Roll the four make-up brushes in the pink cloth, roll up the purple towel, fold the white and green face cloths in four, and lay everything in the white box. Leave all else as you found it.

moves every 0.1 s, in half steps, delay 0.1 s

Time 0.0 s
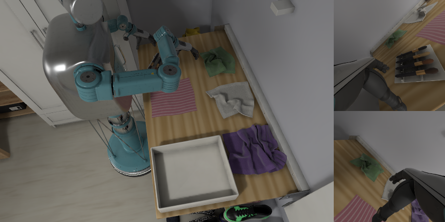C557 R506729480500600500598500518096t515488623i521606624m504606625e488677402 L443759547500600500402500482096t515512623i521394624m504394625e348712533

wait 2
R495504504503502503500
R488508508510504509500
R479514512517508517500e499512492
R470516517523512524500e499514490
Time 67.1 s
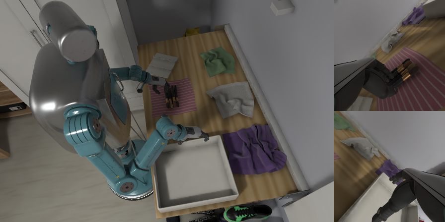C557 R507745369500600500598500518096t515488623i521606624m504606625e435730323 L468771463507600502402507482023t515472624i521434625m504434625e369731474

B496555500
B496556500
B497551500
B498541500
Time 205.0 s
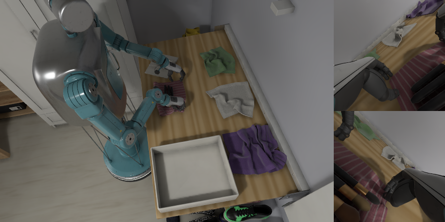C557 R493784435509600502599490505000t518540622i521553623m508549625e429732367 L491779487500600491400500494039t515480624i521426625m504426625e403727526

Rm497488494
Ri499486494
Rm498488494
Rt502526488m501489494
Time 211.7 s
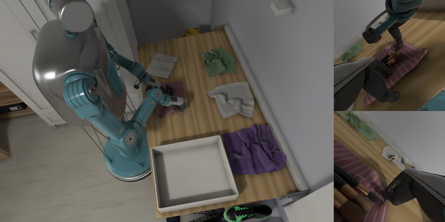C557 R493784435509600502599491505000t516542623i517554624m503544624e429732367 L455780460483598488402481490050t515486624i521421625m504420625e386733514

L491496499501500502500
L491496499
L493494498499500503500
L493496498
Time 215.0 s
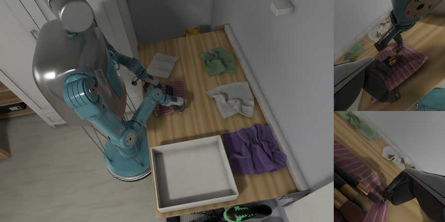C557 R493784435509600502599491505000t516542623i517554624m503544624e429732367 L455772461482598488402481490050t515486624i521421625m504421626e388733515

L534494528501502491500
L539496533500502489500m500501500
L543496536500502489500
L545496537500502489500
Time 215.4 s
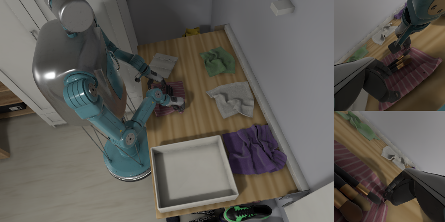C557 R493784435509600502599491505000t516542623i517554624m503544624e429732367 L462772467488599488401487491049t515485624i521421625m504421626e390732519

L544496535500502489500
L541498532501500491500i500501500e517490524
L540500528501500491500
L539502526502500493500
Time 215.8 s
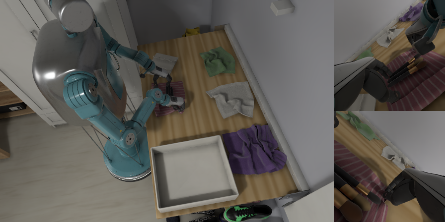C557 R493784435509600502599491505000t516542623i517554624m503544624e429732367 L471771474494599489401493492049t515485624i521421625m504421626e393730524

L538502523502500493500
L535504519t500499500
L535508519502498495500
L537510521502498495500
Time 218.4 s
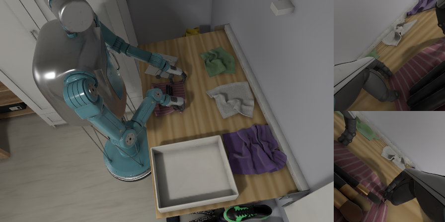C557 R493784435509600502599491505000t516542623i517554624m503544624e429732367 L493783485504600497400504492046t515484624i521422625m504422626e403729522

hold
L500502500
L500504500
L500506500
L500508500
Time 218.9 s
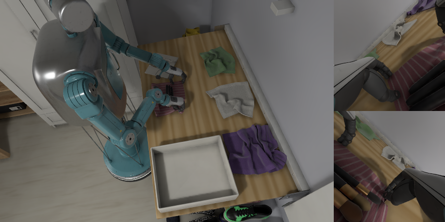C557 R493784435509600502599491505000t516542623i517554624m503544624e429732367 L493784485504600497400504492047t514484624i521422625m504422626e403729522

hold
Lt501499500
Li500501500m500501500
L498508501501500497500t501492499i500505499m500503499
Lt501496500i500504500m500504500
Lt501491499i500505499m500503499
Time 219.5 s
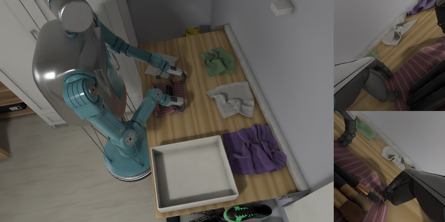C557 R493784435509600502599491505000t516542623i517554624m503544624e429732367 L493784485505600497400505492040t515481624i521426625m504425625e403729522

L501506502t502480497i499512498m500507499
L501506502501500497500t503468491i499519495m500511497
Lt503472491i499518495m500511497
L500502500499500496500t502483494i500512497m500509498
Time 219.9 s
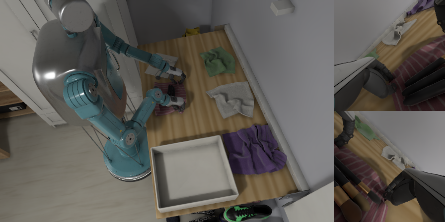C557 R493784435509600502599491505000t516542623i517554624m503544624e429732367 L493784485506600497400506492002t517456618i520442621m504436622e402729522

L500504500t500495499i500506499
L500506500t500499501i500503500m500502501
L500508500t500500501i500504500m500501501
L499510498502500499500t499504503i500502501m500500502
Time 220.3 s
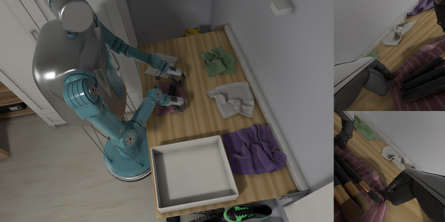C557 R493784435509600502599491505000t516542623i517554624m503544624e429732367 L493785486508600497401507492001t517456619i521442623m504440623e402729522

Lm500501501
L497508499500500500500t499504502i500500501
Lt500500501i500502500m500502500
L496510501500500500500t500502501
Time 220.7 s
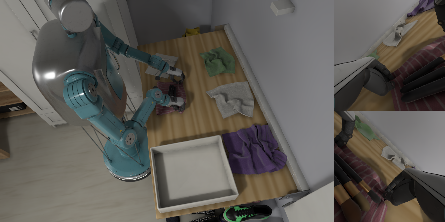C557 R493784435509600502599491505000t516542623i517554624m503544624e429732367 L493784485509600497401509492001t516458621i520443624m504440624e402729521

L496508499t501494498i500507498m500504499
Lt502484493i500514495m500507498
L497508499500500500500t503480491i499516493m500508497
Lt503480490i499517493
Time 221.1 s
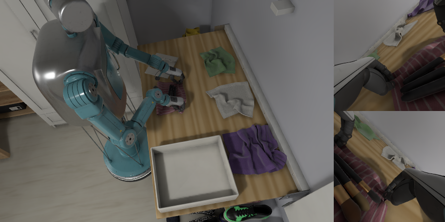C557 R493784435509600502599491505000t516542623i517554624m503544624e429732367 L493784485510599497401510493000t516457621i520443624m504445623e401730521

L498508501t503479490m501506497
Lt503479490i499518492
Lm501507498
Lt503479490i499519492
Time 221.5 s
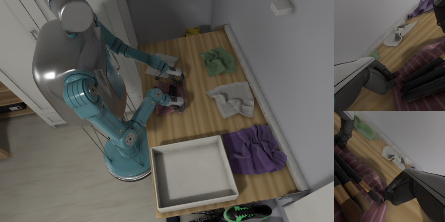C557 R493784435509600502599491505000t516542623i517554624m503544624e429732367 L493784485510599497401510493000t515456621i518443624m505447622e401730521

Lt504479490
hold
Lt502478489i497519491m500507496
hold
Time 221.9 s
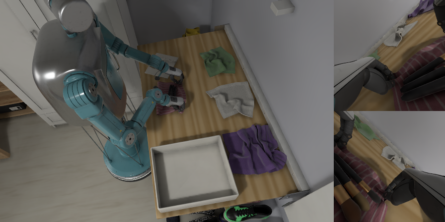C557 R493784435509600502599491505000t516542623i517554624m503544624e429732367 L493784485510599497401510493000t517455621i526445625m505446624e401730522

Li494518492
Li491513494
L498506501m500508497
L499504503t504480490i495516493
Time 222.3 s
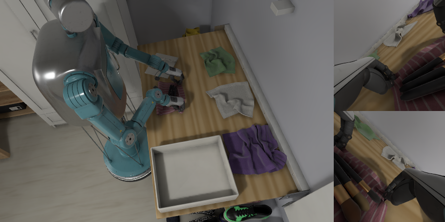C557 R493784435509600502599491505000t516542623i517554624m503544624e429732367 L493784485510599497401510493000t513453620i520445624m505446624e401730521

Li500519491
hold
Lt507479490
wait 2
L497506503i501520491m501509496
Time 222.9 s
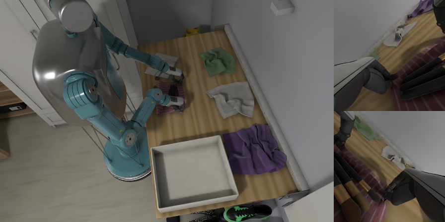C557 R493784435509600502599491505000t516542623i517554624m503544624e429732367 L493784485510599497401510493000t512453620i518445625m504446624e401730521

hold
R502502499 L499504503
R504498499503500501500 L498502501499498503500
R506494500 L500498500499498504500t505479489m500511494
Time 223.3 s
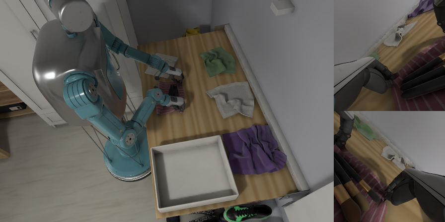C557 R494784434509600503599491505000t516542623i517554624m503544624e429732367 L493784486509600497401509492000t514453621i523446625m505445625e401730522

R511490500503498503500 L502494499499498504500
R513488502503496503500 L504490501499498503500
R513490502505496502500 L504490501497498503500
R513492502 L504490501497498503500m500511495
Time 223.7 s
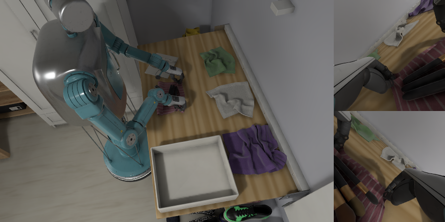C557 R496782435507600506599493507000t517542623i517554624m503544624e431732366 L493782486507600496401507491000t514453621i523446625m504445625e402729522

R515494501503498503500 L507492502
R515494501503498503500 L509494501498498501500
R517496500503496503500 L509496501496498501500t505478489i496519491
R516496503 L509496501496498501500
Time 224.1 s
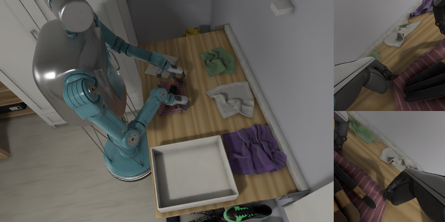C557 R499780435505600508599494509000t517542623i517554624m503544624e434731366 L495781486506600494401505489000t513453621i523447625m503447625e404729522

R518496502501498502500 L509496501498498501500
R518496502501496502500 L509496501499498503500i496520491
R517496500503496501500 L509496501499498503500i496520490m502511494
R515496501503496501500 L511496500499498503500t506477488
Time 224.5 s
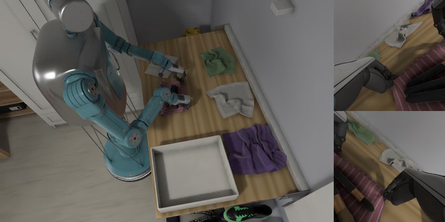C557 R503780436503600509599496511000t517542623i517554624m503544624e437730366 L497780486504600493401503488000t513453621i523447625m504447625e406729521

R518496502501496502500 L509496501499498503500
R518496502 L510494503499498503500
R516496503499498503500 L510494503499496503500
R516496503499496504500 L511496500
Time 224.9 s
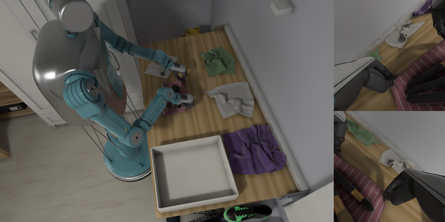C557 R506779436502600509599497513000t517542623i517554624m503544624e439729367 L499779486503600492401502486000t513453621i523447625m504446625e408728521

R518494502499496504500 L511496500499496503500
R515496501 L509496501
R511496502501498502500 L506496500501498502500
R507498502 L504498501
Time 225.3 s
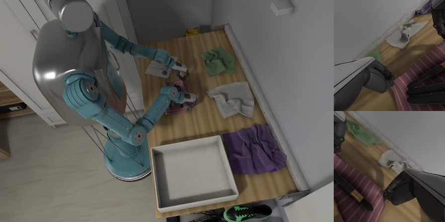C557 R509778437499600509599499515000t517542623i517554624m503544624e442727368 L500778486501600492401500484000t513453621i523447625m504446625e410728520

hold
hold
L500500500
hold
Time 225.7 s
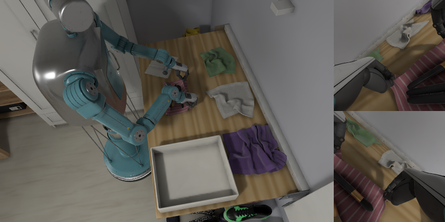C557 R509778437499600509599500515000t517542623i517554624m503544624e443727368 L501778486501600492401500484000t513453621i523447625m504446625e410728520

hold
hold
hold
R500496500 L500496500
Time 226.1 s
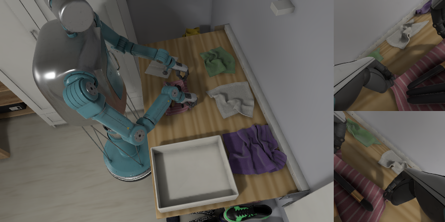C557 R509778437499600509599500515000t517542623i517554624m503544624e443727368 L501778486501600492401500484000t513453621i523447625m504446625e410728520

R498492501 L500490500
R498488501499500498500 L500486500499500498500
R496486499 L500484500499502496500
R496486499499502496500 L498484501
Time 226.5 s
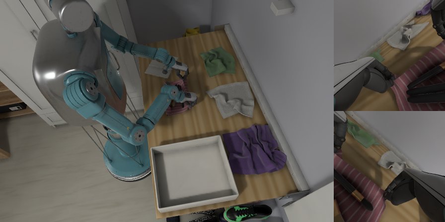C557 R508775437500600509599499515000t517542623i517554624m503544624e443727368 L501775486503600492401501485000t513453621i523447625m504446625e410728520

R494488500 L500484500499502496500
R492490501501500496500 L498488501501502496500
R491492499 L496492499501502496500
R489492498501502496500 L493492498501502496500
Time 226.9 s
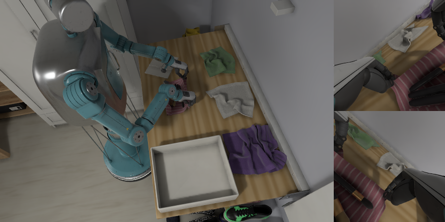C557 R507773437503600509599496515000t517542623i517554624m503544624e441728367 L500773486505600492401504486000t513453621i523447625m504446625e409728522

R487492498501502496500 L491494499
R485494499501502496500e492502488 L487494498501500496500
R484496497501502496500 L484494497501500496500
R482496496501500496500 L482494498501502496500
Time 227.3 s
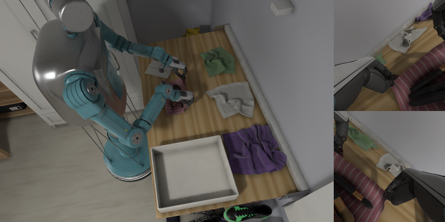C557 R504772436506599509599492513000t517542623i517554624m503544624e439729365 L497771486508599492401507487000t513453621i523447625m504446625e406728522

R480496497501500496500 L482496498501502496500
R482498498 L482498498501500496500
R482500498501502497500 L482500498501500496500
R484500497501500496500 L485500499
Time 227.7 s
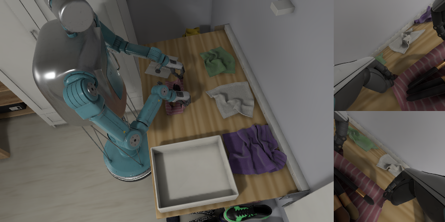C557 R500771436509599510599490512000t517542623i517554624m503544624e436730363 L494771486512599493401511487000t513453621i523447625m504446625e401729523

R482500498 L484500497499500498500
R485500499501500497500 L484502497499500498500
R483502500501500497500 L485502499501500497500
R483504500499500496500 L485502499501500496500
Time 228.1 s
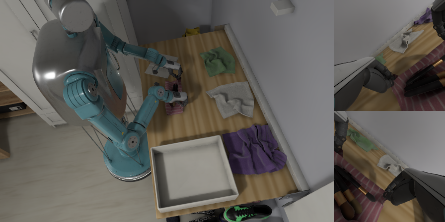C557 R497771435511599510598488513000t517542623i517554624m503544624e433730362 L491771485513599493402512487000t513453621i523447625m504446625e398729524

R482502498499500496500 L484502497
R484502497 L482504498501500497500
R484504497501500497500 L482502498501500497500
R485502499 L484502497e486498507
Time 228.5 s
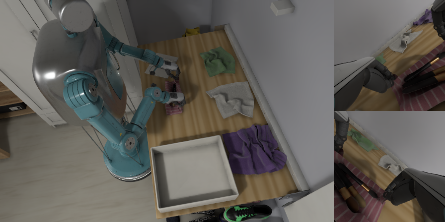C557 R494772435513599510598486513000t517542623i517554624m503544624e430731361 L488772485515599493402514487000t513453621i523447625m504446625e394730524

R485502499501500497500 L485504499499500498500
R484504497 L485504499
R484504497499500498500 L482504498499500498500
R482502498499500498500 L482502498501500497500
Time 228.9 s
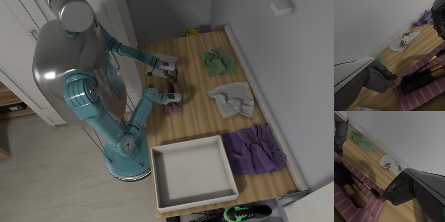C557 R490773434515598510598484512000t517542623i517554624m503544624e427732360 L484773484517598493402516487000t513453621i523447625m504446625e391729525

R482502498 L482502498501500497500
R483504500499500498500 L482502498
R485504499 L484504497499500498500
R485502499501500497500 L485504499
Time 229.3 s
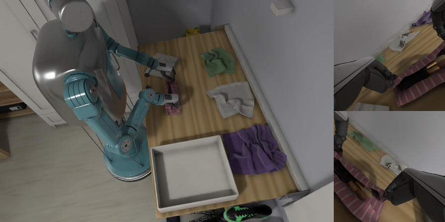C557 R487773434516598510598483512000t517542623i517554624m503544624e425732359 L481773484518598493402517487000t513453621i523447625m504446625e387729525

R484502497e494500489 L485502499
R484502497 L484500497499500498500
R485502499 L484502497
R483502500499500498500 L483504500
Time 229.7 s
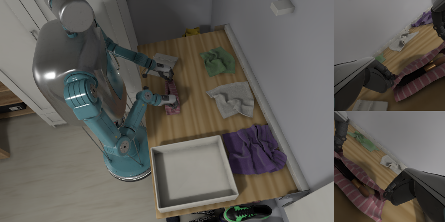C557 R484773434517598511598482512000t517542623i517554624m503544624e423732357 L478773483519598493402518487000t513453621i523447625m504446625e384729525

R482502498 L483502500501500497500
R484502497 L482502498
R484502497 L484502497
R485504499 L485504499
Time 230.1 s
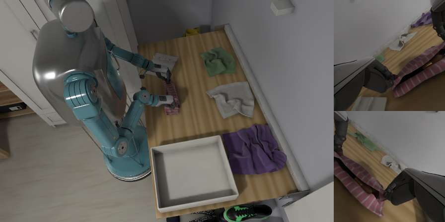C557 R480774433518598511597481512000t517542623i517554624m503544624e420732356 L474774483520598494403519488000t513453621i523447625m504446625e380729525

R483504500501500497500 L485502499
R485502499 L485502499
R484502497 L484502497499500498500
R484502497 L484502497
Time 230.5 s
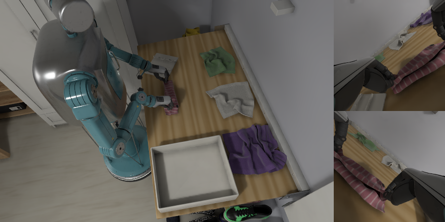C557 R477774433519598511597480512000t517542623i517554624m503544624e418732355 L471774483521598494403520488000t513453621i523447625m504446625e377729525

R485502499 L485502499
R487502500 L487502500
R489502500 L491502499
hold
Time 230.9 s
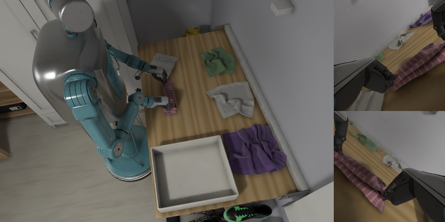C557 R474775433519598511597480512000t517542623i517554624m503544624e416733355 L468775483521598493403520488000t513453621i523447625m504446625e375728525

L497500499
hold
hold
R500500500499498498500 L496502501
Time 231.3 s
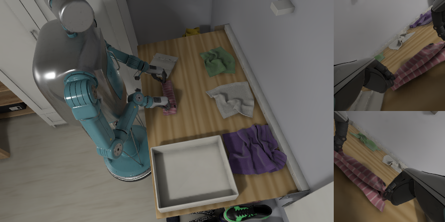C557 R474775433519598511597480512000t517542623i517554624m503544624e415733355 L468775482521598493403520488000t513453621i523447625m504446625e374728525

L494502500500498500500
R497502499500498500500 L491502499
R496504499500498500500 L489502498502498499500
R494504500500498500500 L487502498502496499500e489498500
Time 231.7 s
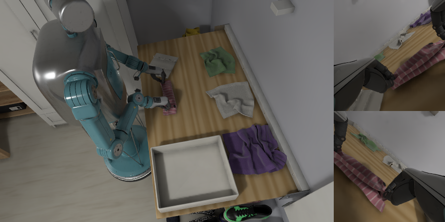C557 R474775433519597511597479514000t517542623i517554624m503544624e415732354 L466775482521598494403520486000t513453621i523447625m504446625e373728525

R493504498500498500500 L484504497
R495504498500496500500 L485504499500498500500
R496504499 L487506498499498498500
R496504499500496500500 L489504498
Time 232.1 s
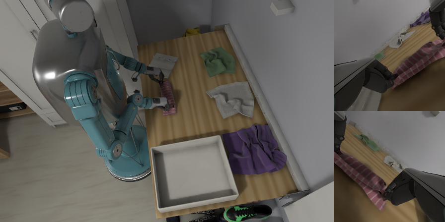C557 R473776432519597512596479516000t517542623i517554624m503544624e415732353 L463776482522597495403521484000t513453621i523447625m504446625e370728524

R493504498 L486506497500496500500
R493504498500498500500 L487504498
R493504498500498500500 L487506498
R493506498 L487506498500498500500
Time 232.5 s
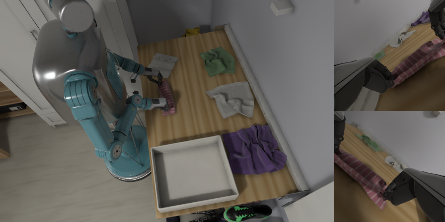C557 R471777432519597512596479517000t517542623i517554624m503544624e414732352 L461777481522597495404521483000t513453621i523447625m504447625e367727523

R493506498500496500500 L489506498500496500500
R493506498 L489506498
R493506498 L489506498500498500500
R493508498500498500500 L488506496500498500500
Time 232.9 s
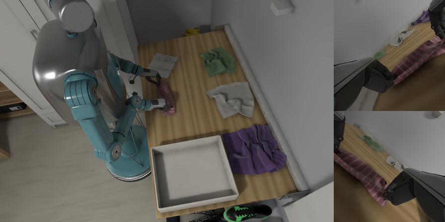C557 R470778432519597512596479519000t517542623i517554624m503544624e414731351 L458778481522597495404521481000t513453621i523447625m504447625e365727521

R493508498 L488508496500496500500
R492506496500496500500 L488508496
R491506499 L489508498500498500500
R491508499500498500500 L489508498500498500500
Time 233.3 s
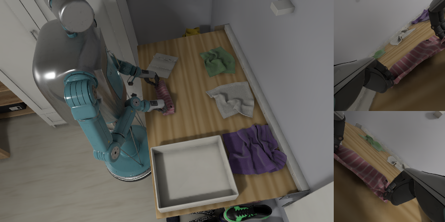C557 R468780431519597513595479521000t517542623i517554624m503545624e413731350 L456780480522597496405521479000t513453621i523447625m504447625e362727520

R491508499500498500500 L489508498
R490508497e504496492 L490506497500498500500
R493506498500498500500e504498494 L495506498500498500500
L497504499
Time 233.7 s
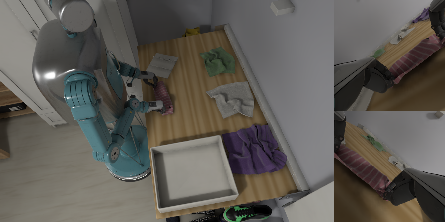C557 R466781431518597513595479522000t517542623i517554624m503545624e413731349 L454781480522597496405521478000t513453621i523447625m504447625e361727518

hold
hold
Rm502492495 Lt505477488
Rt501517492i503488494m501498497 Lt504486494i497513494m500505497
Rt499500499i503501499m500511500 Lt502504500i498499498m500496499
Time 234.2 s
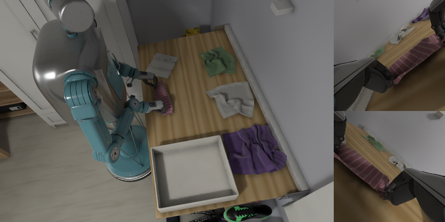C557 R466781431518597513595479523000t517542623i517554624m504545624e413731349 L454781480522597496405521478000t513453621i523447625m504447625e361727518

Rt498488502i503510501m500516501 Lt502517503i499489500m500489500
Rt497485502i501511501m500515501 Lt503520503i500488500m501488500
Rt498486502m501514501 Lt503519503i500489501
Rt499494501i500504501m501507501 Lt500508501i500496500m500497500
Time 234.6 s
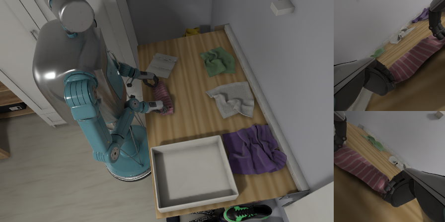C557 R466781431518597513595479523016t515531624i521564625m504560625e413731349 L454781480522597496405521478017t515468624i521437625m504436625e361727518

Lt500501500
Li500501500
Ri500499500
hold
